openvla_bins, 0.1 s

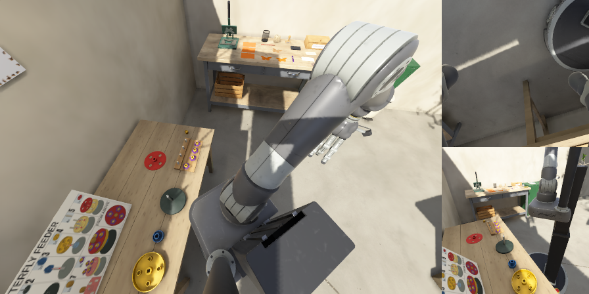R 518 -26 738, 1 53 85, -61 68 -42, 127, tips 0 -78 176, 30 121 160, 0 73 178, -30 121 160. Base. Camera 943, 0 -53 -85

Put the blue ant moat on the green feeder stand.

113 127 129 128 120 116 185 128 130 128 128 128 128 128 125 128 128 128 128 128 128 128
